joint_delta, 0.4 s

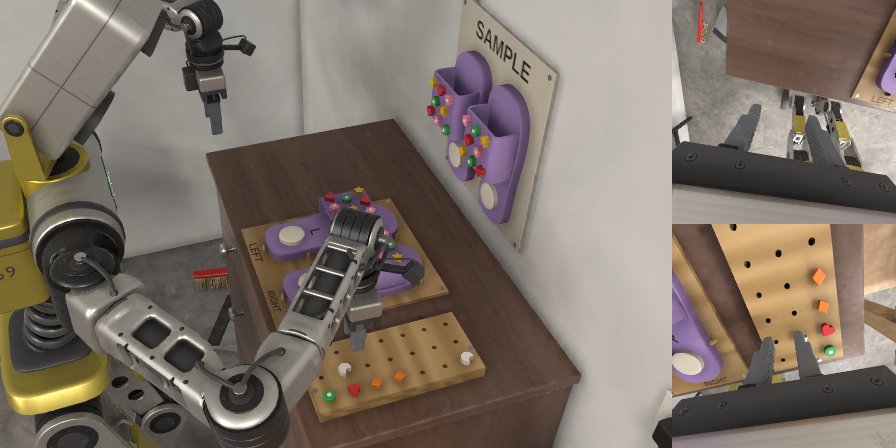R joints 87 65 -79 111 92 -99 53, 405 -292 56, 0 0 -100, -11 -99 0, 25. L joints 137 63 -117 124 -64 93 -127, 333 252 140, 0 0 -100, -6 -100 0, 56. Torso joints 441. Base. Camera 100 -985 920, 28 71 -65, 93 -37 0

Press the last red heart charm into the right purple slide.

R470612506519489522363500 B500500500
